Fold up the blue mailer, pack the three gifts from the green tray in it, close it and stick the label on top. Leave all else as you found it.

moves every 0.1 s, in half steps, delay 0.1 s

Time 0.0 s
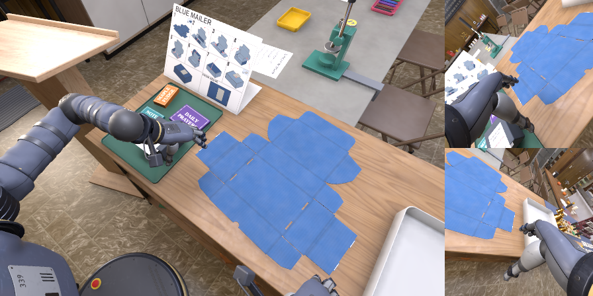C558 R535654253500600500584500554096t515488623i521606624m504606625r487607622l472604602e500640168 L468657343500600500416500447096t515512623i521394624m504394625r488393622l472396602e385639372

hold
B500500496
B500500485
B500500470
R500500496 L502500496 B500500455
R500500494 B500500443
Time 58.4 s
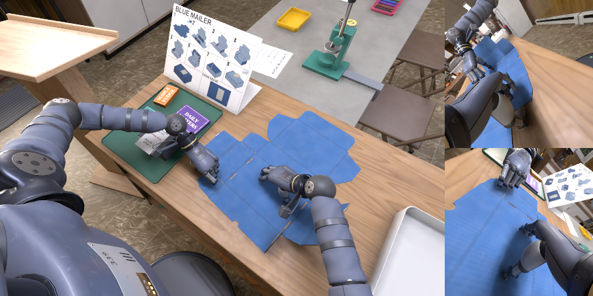C558 R535696330499600503435497576096t515489623i521606624m504606626r487607621l472602604e556641234 L479700342513598488429517568025t516481606i516425607m506457574r490460566l478461560e384631359

L506502496
Rt501500500
L504500498496500498500
L504496498492500494500
L502492500488500489500
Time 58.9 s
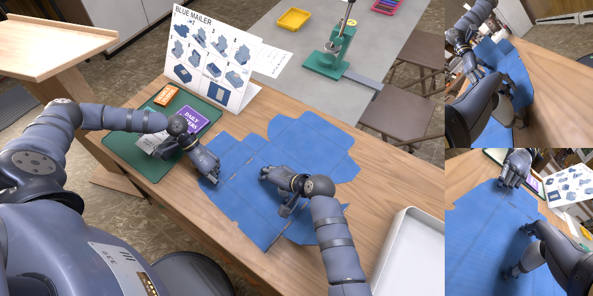C558 R535696330499600503435498576096t515487623i521606624m504609625r487607621l472602604e556641234 L480700342513598488429518568027t517483607i516425607m506457574r490460566l478461560e385631359

Rm500501501 L502488500483502485500
Rm500500501 L500484500479502481500t499498499
Rm500499501 L502480500477500477500
Rm500498501 L502474498475500475500t499497499
Rt501502501m500497502l500502499 L504470496473500473500
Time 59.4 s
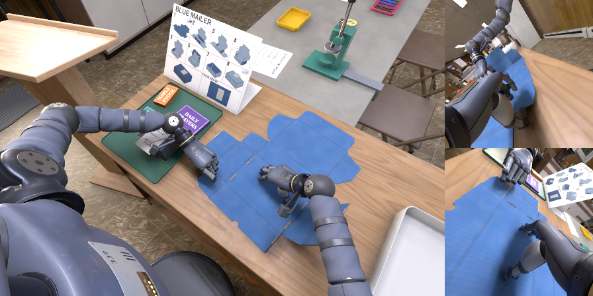C558 R535696330499600503435498576096t515487623i521606624m504610624r487607621l472602603e556640235 L480696342527593474434538565027t516483607i516425607m506457574r490460566l478461560e381634356

Rt501503501 L508470494471500473500t499497499
Rm500496502 L512468493471500473500
L517468489477500479500e504518492
Rt501503501m500496501 L521468485485500485500
L523470481492500492500t500501500
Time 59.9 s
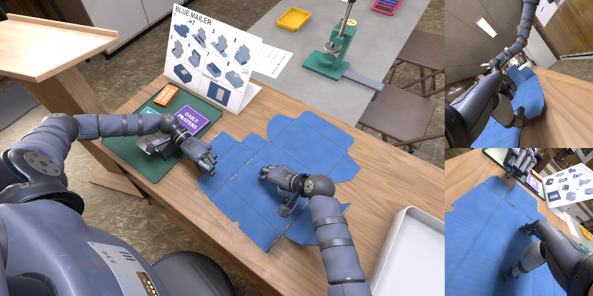C558 R535696330499600503435497576096t515487623i521606624m504609625r487607621l472604602e556641234 L482686339548575454446566552024t516480606i516425607m506457574r490460566l478461560e380639352

Rt501504501m500495502 L523478479
Rt502504501m500494502 L523488479
L523496479
Rt502504501m501493502 L527500475
Rt502505501 L533502470502500502500
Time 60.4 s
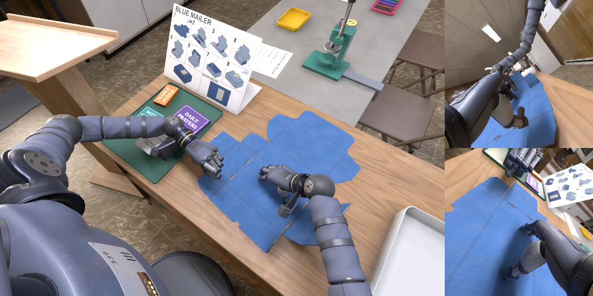C558 R535696330499600503435497576096t515488623i521606624m504609625r487607621l472604602e556641235 L489682333550573452448569551025t516481606i516425607m506457574r490460566l478461560e383641352

Rm501492502 L538508464510502510500
Rt501505501 L542514462519500519500e537486524
Rt501505501m501492502 L540522462525500525500e543478530
Rt501504501m500491502 L538528466527500527500
Rt501502500 L533534470525500525500
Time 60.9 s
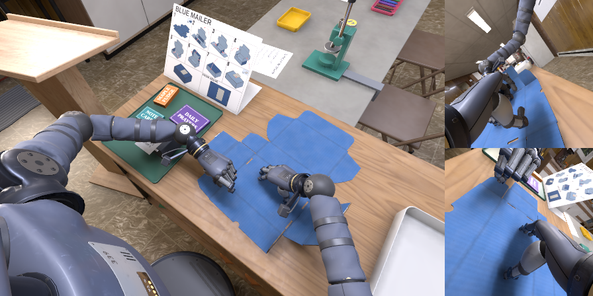C558 R535696330499600503435498576096t516490623i521606624m504609625r487607621l472604602e556641235 L498686323537585463439552560025t516481606i516425607m506457574r490460566l478461560e393639357

L529538473523500523500
Rt500502500m501490502 L523540481521498519500
L517536487519498517500
Rm501490502 L508526492512500511500
Rm501489502 L504518496506500506500
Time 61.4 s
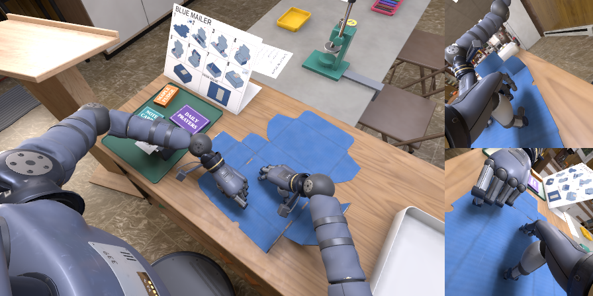C558 R535696331499600503435498576096t516489623i521606624m504608625r487607621l472604602e556641235 L504696318520596481431528567025t516481606i516425607m506457574r490460566l478461560e405638361

L502510500
L502504502
Rm501489502
hold
Rm501488502
hold
L502500500
L502500498
Rm501488503
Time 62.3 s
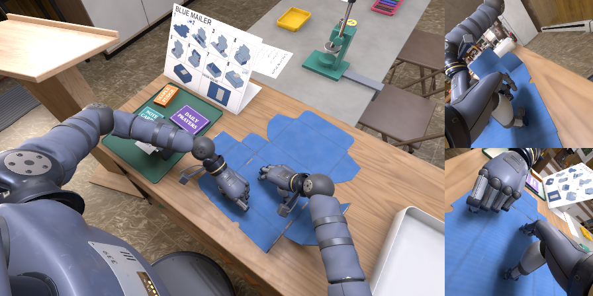C558 R535696331499600503435498576096t516489622i521606624m504607625r487607621l472604602e556641235 L504697318519597482431526567025t516481606i516425607m506457574r490460566l478461560e406638361

Rt499503501m501487503
hold
Rt499503500
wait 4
L498498504
L485474515
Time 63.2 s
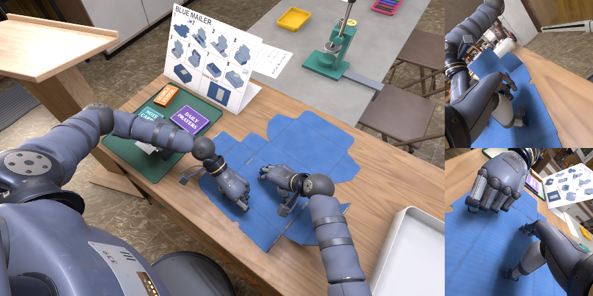C558 R535696331499600503435497576096t515491622i521606624m504607625r487607621l472604602e556641235 L504697318519597482431526567025t516481606i516425607m506457574r490460566l478461560e405638361

Rm502487502 L471452531502500502500
L456460546e453456516
L445482555504500504500
Rt500501501 L439494561504500506500
L437496563504500506500
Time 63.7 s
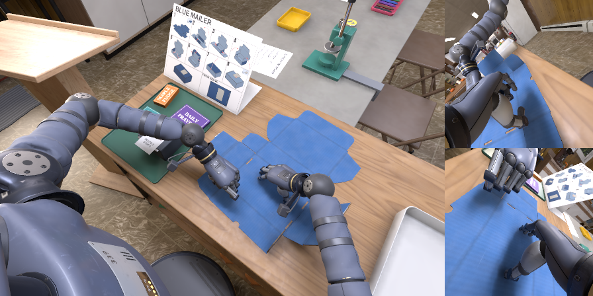C558 R535696331499600503435497576096t515491622i521606624m504606625r487607621l472604602e556640235 L495690327517597484430524567025t516481606i516425607m506457574r490460566l478461560e396630363

Rm501489501 L439500563504500504500
Rt500501500m501491501 L443504557504498504500
Rm501493501 L460524540504500504500
Rm501495502 L479542523502500504500
Rm501496502 L491538512
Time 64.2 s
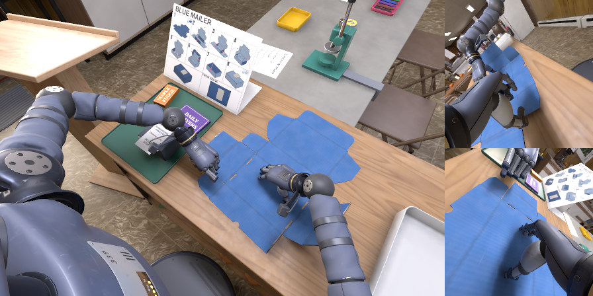C558 R535696331499600503435497576096t515491623i521606624m504601625r487607621l472604602e556640235 L479691341514598488429519568025t516481606i516425607m506457574r490460566l478461560e383623362

Rm500497502 L498522506
Rm500497501
Rm500498501
Rt501501500m500499501
Rm500500501 L502502502
Rt501500500
Rm500501501
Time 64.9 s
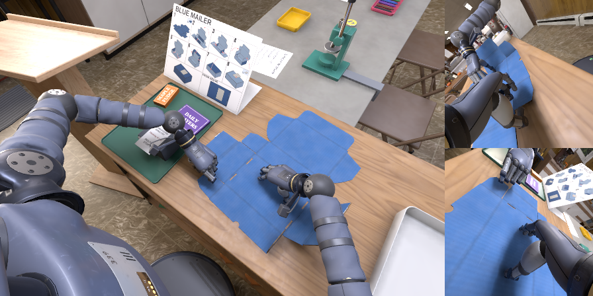C558 R535696330499600503435498576096t515492623i521606624m504603625r487607621l472604602e556640235 L478696342513598488429518568025t516481606i516425607m506457574r490460566l478461560e384625361

Rm500502501
hold
Rm500503501
Rt502500500m500504501
L502506500
Rm500505501 L502518500
L504526500
Rm500505501 L504520502
Rm500506500 L504512500
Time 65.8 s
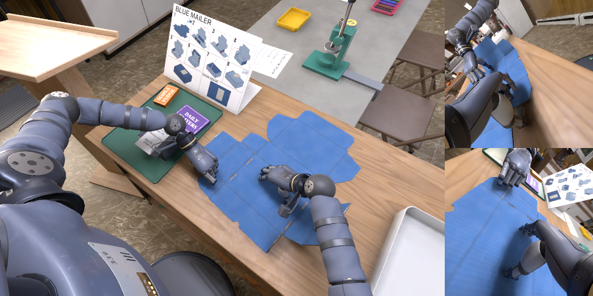C558 R535696330499600503435497576096t516493623i521606624m504604626r487607621l472604602e556640235 L478699342513598488429518568025t516481606i516425607m506457574r490460566l478461560e384627361

L506506496t501500500
L510504492500500500500e508498504
Rm499507500 L512504491t501501501
L510504492t501501501
Rm499507499
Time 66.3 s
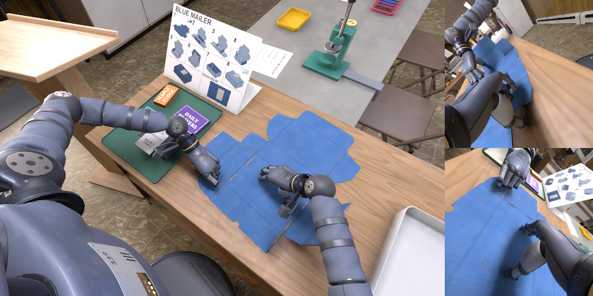C558 R535696330499600503435497576096t516493623i521606624m504604626r487607621l472604602e556640234 L480700341512599489428517568026t517482607i516425607m506457574r490460566l478461560e386627362

Rm499508499 L504502498498500498500
L504500498496500496500t500499500
L504496498492500492500
L502492500487500487500
Rm500504500 L500488500481500483500
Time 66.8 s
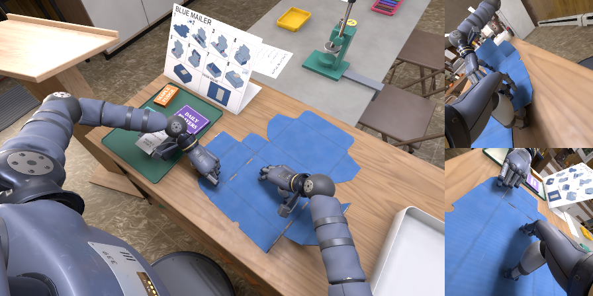C558 R535696330500600502435498576096t516492622i521606624m504608625r487607621l472604602e556640235 L480699340517598485429522567027t517483607i516425607m506457574r490460566l478461560e385627361

L502482500479500479500
Rm500503500 L502478500477500477500t499498499
Rt500500501 L502474500473500475500
L504472498471500473500
Rm499502500 L506470496473500473500t500499500
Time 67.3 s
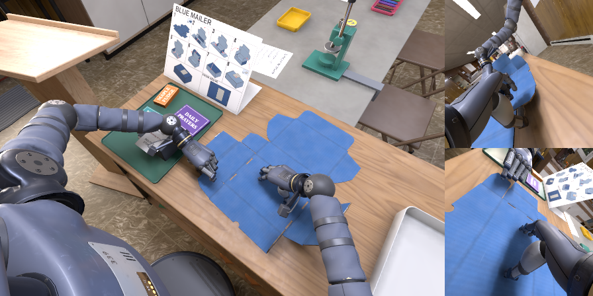C558 R535696330500600502435498576096t516492623i521606624m504608625r487607621l472604602e556640235 L481693340536587466437549560025t516481606i516425607m506457574r490460566l478461560e381631357

L510468494475500475500
Rt500500499m500501501 L514468491481500481500e499528482
Rm500500501 L519470485487500487500e501528482
L523474481e503520488
Rm500499501 L525480479e506512496
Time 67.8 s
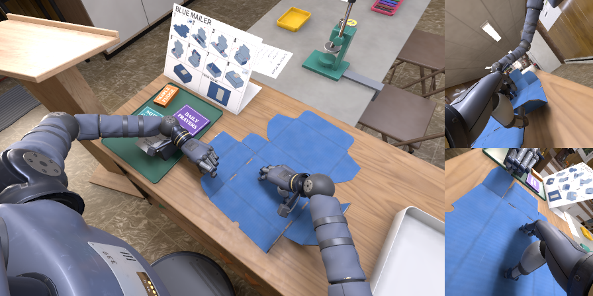C558 R535696330500600502435498576096t516491622i521606624m504609625r487607621l472604602e556640235 L485683336550572453447569550025t516481606i516425607m506457574r490460566l478461560e380639352

L523490479
Rm500498501 L525496479
L531500475t500501500
Rm500497502 L538504468504500506500
L540512462513502515500
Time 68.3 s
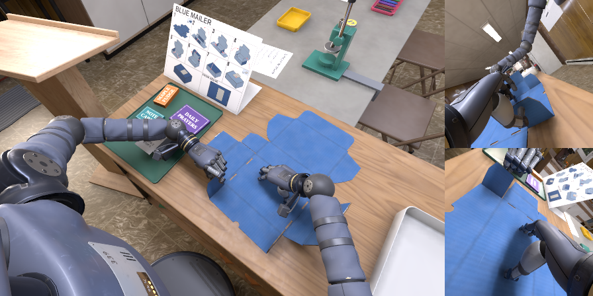C558 R535696330500600502435498576096t516491622i521606624m504608625r487607621l472604602e556641235 L492682329549574453446567550026t516481606i516425607m506457574r490460566l478461560e384642352

Rm500497502 L542518462521500521500
Rm500496502 L540524464525500525500
L538530468527500525500e555478531
L533536470525500525500e559478529
Rm500495501 L529540475523498523500t501500500e557484521
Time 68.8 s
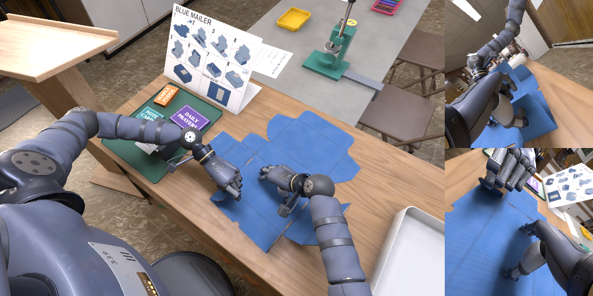C558 R535696330499600503435498576096t516491622i521606624m504608625r487607621l472604602e556641235 L502689320530591471434542563026t516482606i516425607m506457574r490460566l478461560e397638359

Rt499501500 L521540483519500519500e549492514
L514534491515500515500
Rm500494501 L508526494510500510500
L504516498
Rm500494502 L502508500502500502500t500499501
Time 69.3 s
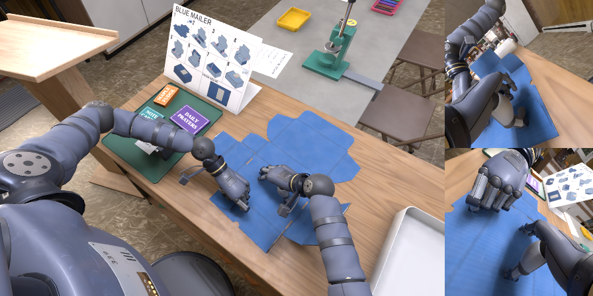C558 R535696330500600502435498576096t516490622i521606624m504608625r487607621l472604602e556641235 L504697317519596482430526566026t517482606i516425607m506457574r490460566l478461560e406637362

hold
Rm501493502
hold
hold
Rm501493502 Lt499500501
Rm501492502
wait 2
L496486506492500494500
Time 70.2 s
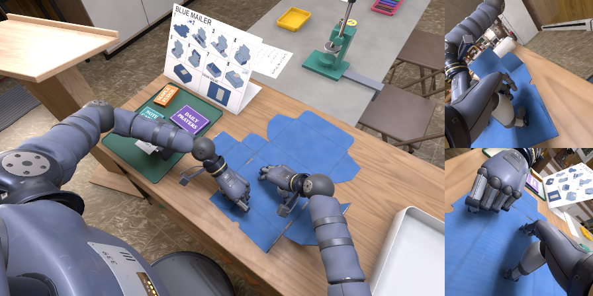C558 R535696330499600503435498576096t515490622i521606624m504608625r487607621l472604602e556641235 L504697317518597483430525567026t517481606i516425607m506457574r490460566l478461560e407636362

Rm501491503 L487466513487500487500
L477450527479500481500
L464448536475500477500
L456458546475500475500
Rm500490502 L450470546479498479500t500500499
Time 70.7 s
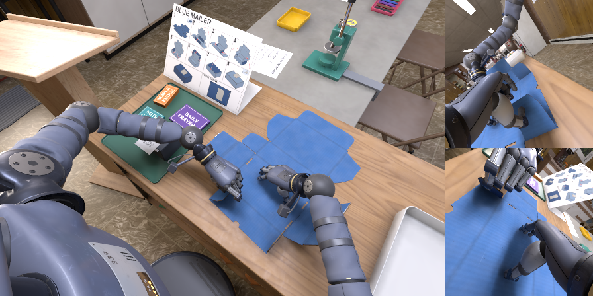C558 R535696331499600503435497576096t516491622i521606624m504607626r487607621l472604602e556641235 L497685324534588467436547560026t516481607i516425607m506457574r490460566l478461560e391636359

L445486519492492492500
L441498485504484504500
Rm500490501 L448508455509488512500e454456502
L465516444511494515500e484464509
L496524456513498517500
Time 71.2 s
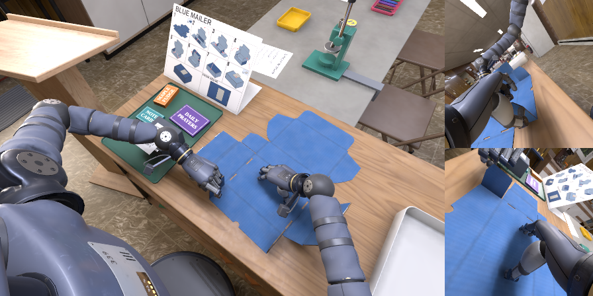C558 R534696331499600503435497576096t515491622i521606624m503607625r487607621l472604602e556641235 L484685319535590472430544556025t516481606i516425607m506457574r490460566l478461560e378628358

L517528473513500517500
Rm501490502 L521522487510500510500
Rm501490502 L512512495504500506500
Rm501490502
hold
